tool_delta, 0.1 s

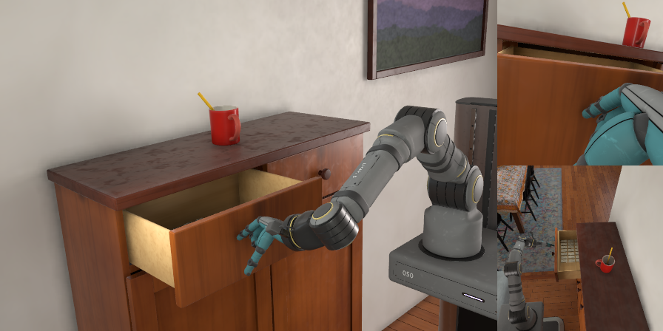R -31 447 939, -68 72 12, -15 -30 94, 60, tips 13 -11 103, 12 87 104, 5 37 62. Camera 1520, -1 28 96, 100 5 0

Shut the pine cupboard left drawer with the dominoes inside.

R513541529500500500501t500500500i502503499m500500499
